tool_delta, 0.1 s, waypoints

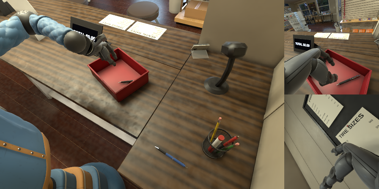R -27 243 -144, 58 -3 82, 75 -37 -54, 96, tips 17 -13 122, 29 106 123, 6 107 125, -18 107 121. L -172 491 565, 42 91 -3, 14 -10 -98, 15, tips 17 -25 123, 25 -69 125, 6 -44 74, -13 -40 66. Camera 642, -6 81 59, 100 7 0

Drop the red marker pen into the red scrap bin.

R500500500 L519523500507500521501t500501500i500500500m500501501r500500500
